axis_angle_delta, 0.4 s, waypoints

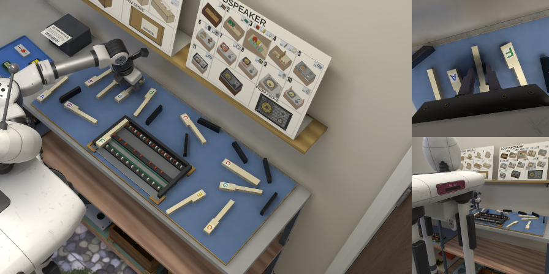R 777 212 32, 28 0 -96, 0 -100 0, 26. Base. Camera -78 -715 1480, 48 33 -81, 65 -76 7

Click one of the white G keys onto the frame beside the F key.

position: 0.0 0.0 0.0; rotation: -0.24 0.97 0.00 0.5; gripper: 0.0
base: 0.0 0.0 0.0
